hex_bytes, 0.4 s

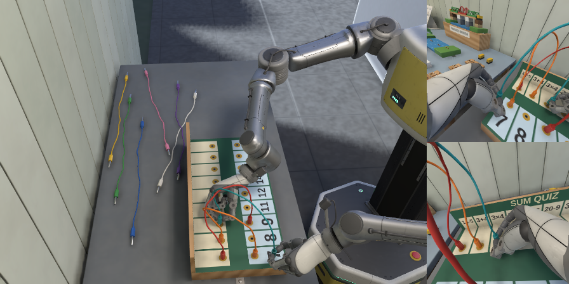R 21 986 661, -14 68 -72, -98 0 19, 1, tips 18 38 122, 19 62 123, 7 49 68, -11 47 61. L 163 949 529, -57 71 41, 59 0 81, 2, tips 17 -37 122, 19 -63 125, 7 -48 70, -11 -45 63. Base. Camera 1056, 0 71 71, 100 0 0

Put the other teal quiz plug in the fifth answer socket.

79280187B800800800FFF8008008008008008008008008008008008008018047FC800800800FED800800800800800800800800800800800800800800800
